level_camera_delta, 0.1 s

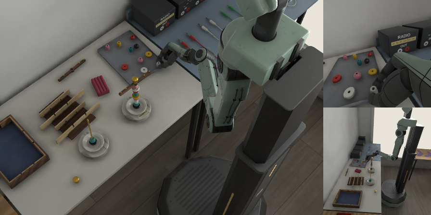R 29 1697 1286, -68 72 -14, -21 -1 98, 10, tips 19 31 148, 22 67 151, 8 52 90, -13 48 80. Base. Camera 1726, 2 85 52, 100 -2 0

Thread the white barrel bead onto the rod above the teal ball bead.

R500500500500500500490t501509499i501494497m500500497r500500497 B500500500
